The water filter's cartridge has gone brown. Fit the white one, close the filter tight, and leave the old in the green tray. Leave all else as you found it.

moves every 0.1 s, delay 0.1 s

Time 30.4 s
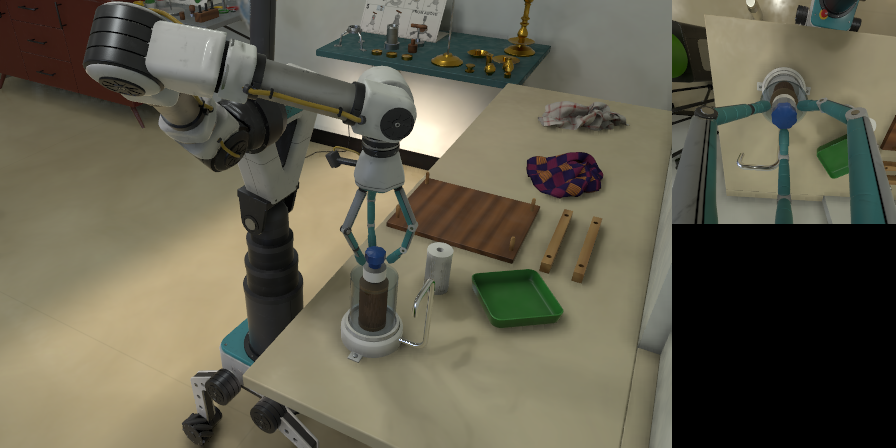C534 R519655457500600500581500558044t500472700i524514700m476514699e435558438

hold
hold
Rt500505500i495497500m504498500
hold
Rt500505500m504498500
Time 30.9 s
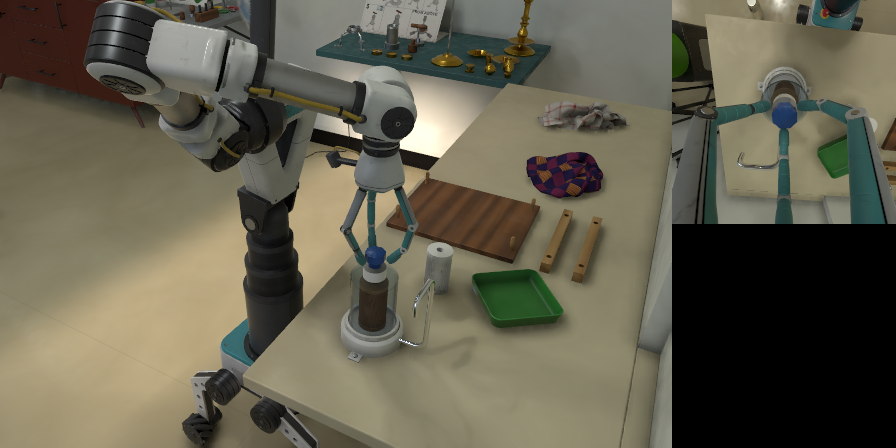C534 R519655456500600500581500558039t500474700i522513700m478513699e435558438

Rt500505500i499499500m504498500
Rt500505500m504497500
Rt500501500i498499500m501499500
Rt500506498i490494497m508495497
R500499502t500513495i482489493m516491494
Rt500517494i477487491m521488492
Ri478488492
R500498502500496500500
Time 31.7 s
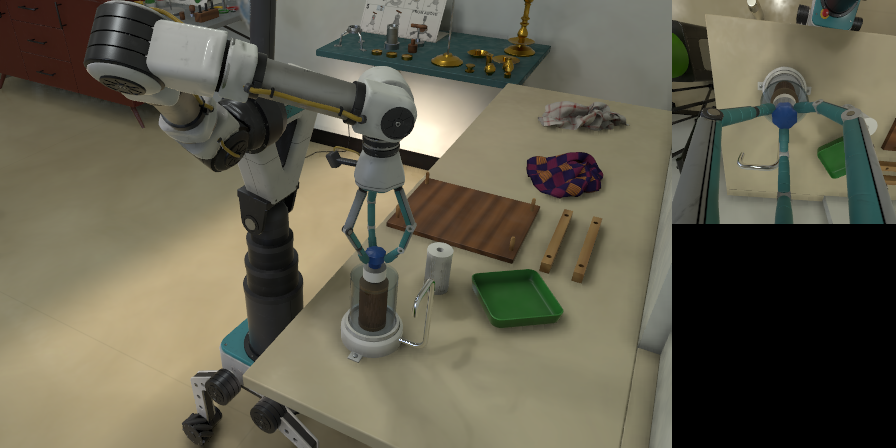C534 R519655456500600500581500558030t500480699i519511699m481511699e435558438

R500498502500488500500
R500498502500472500500m521489492e497514488
R500498502500454500500
R500498502500439500500
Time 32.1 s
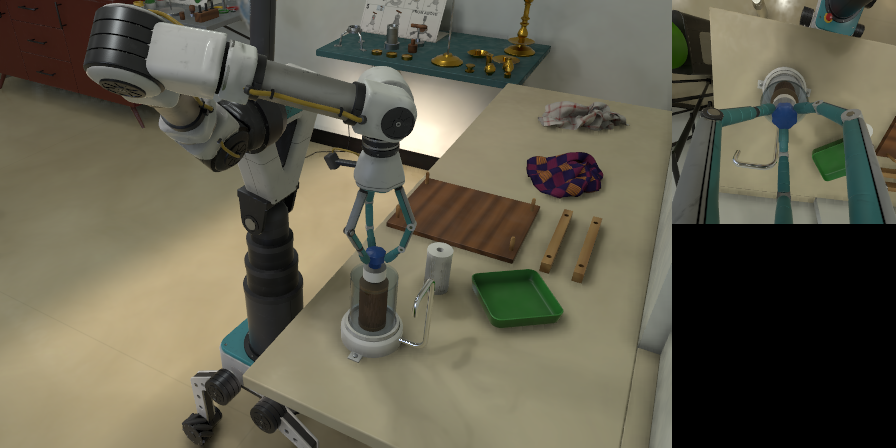C534 R519655456500600500569500573030t500480699i518511699m480510699e435561436

R500498502500432500500e498524482
R500497502500429500500
R500497502500428500500
R500497502500428500500i480487492m522491492e500522485
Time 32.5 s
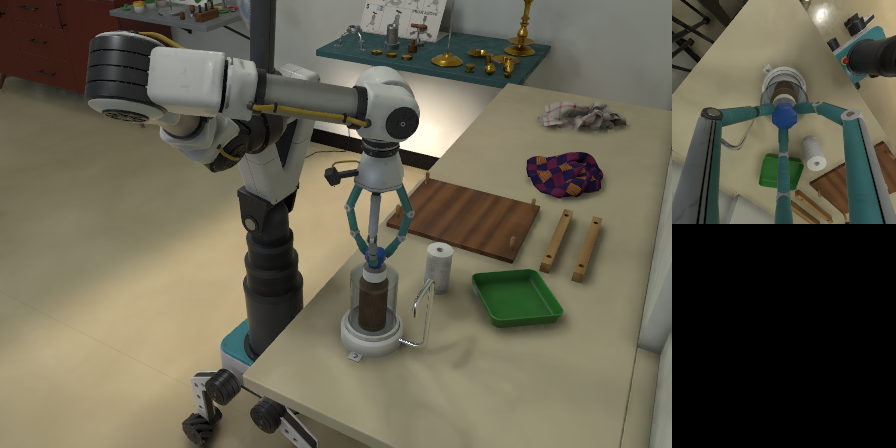C534 R519655456500600500498500600030t500480699i518512699m480510699e435568431

R500497503500428500500
R499497502500428500500
R499497502500428500500e500519489
R499497502500428500500
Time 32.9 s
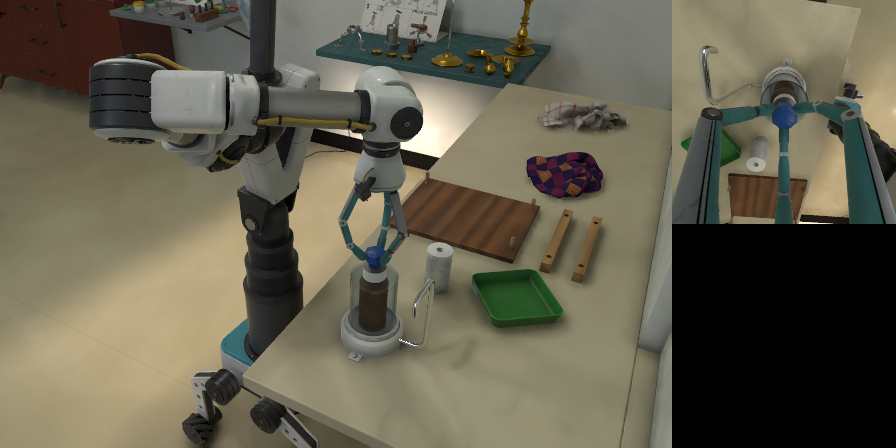C534 R519655456500600500425500566030t500480699i519511699m481511699e436573427

R499497502500429500500
R499497502500429500500e500517491
R499497502500428500500
R499497501500428500500
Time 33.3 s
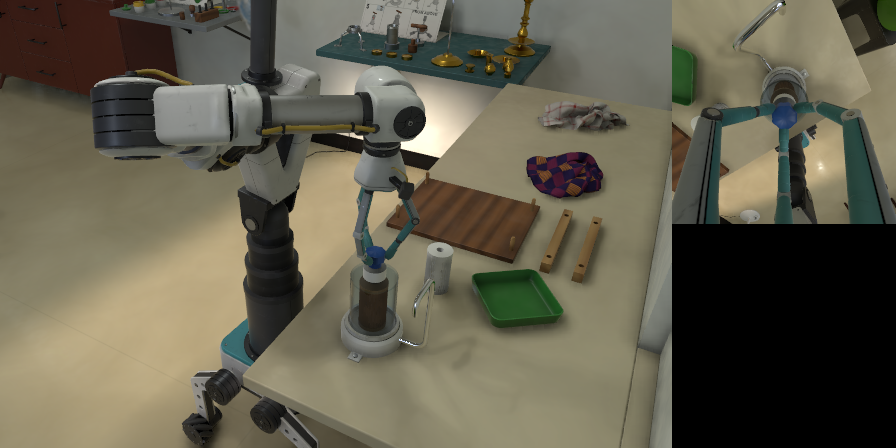C534 R519655457500600500401500489030t500479699i519511699m481511699e437578424

R499496501500428500500e499515492
R499496501500428499500e499517492
R499496501500428499500e499516493
R499496501500428500500e500513494
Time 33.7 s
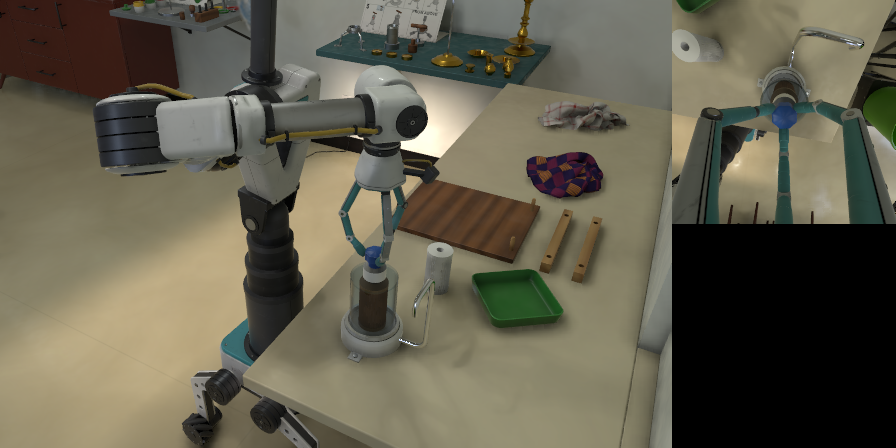C534 R519655457500600500442500419030t500479699i519511699m481511699e437583422

R499496501500429500500e501512495
R500496501500429500500e502512495
R500496501500429500500e500511495
R500496501500428500500e500511495
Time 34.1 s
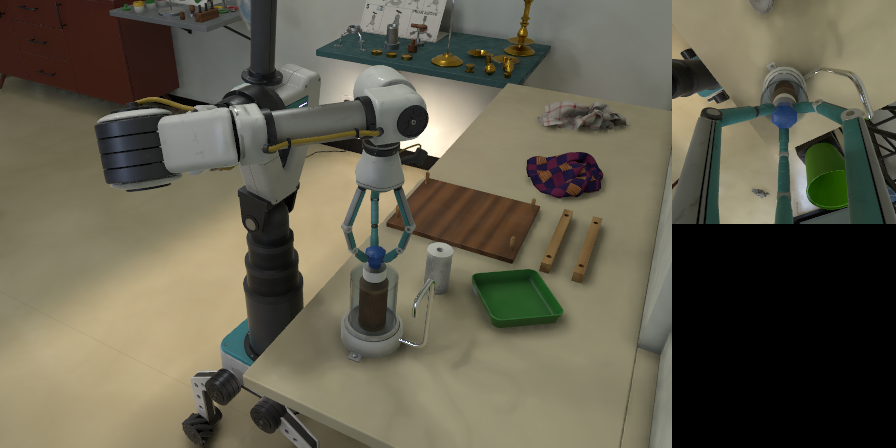C534 R519655457500600500521500402030t500479699i519511699m481511699e438586420

R500496501500428500500e501510496
R500496501500440500500e499509496
R500496501500463500500
hold
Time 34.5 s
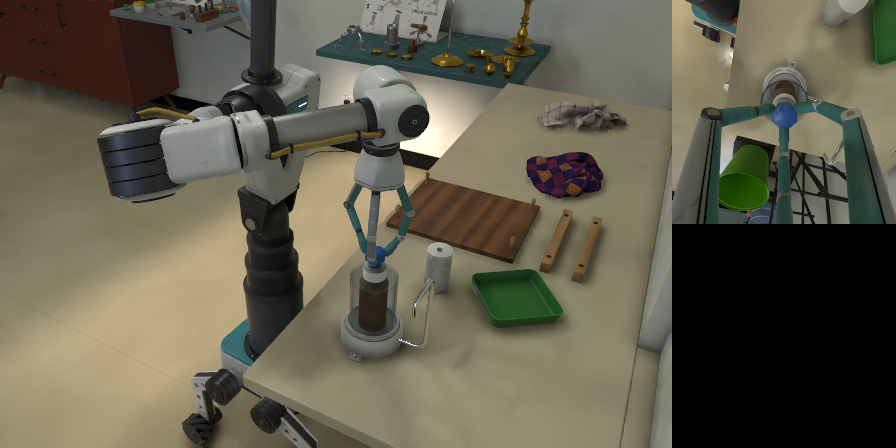C534 R519655457500600500583500444030t500479699i519511699m481511699e439589419

hold
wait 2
Rt500508498i489494497m511495497
R500496501500501499500t500501500i500500501m500500501
R500496501500506499500t500499500i501500500m499500500
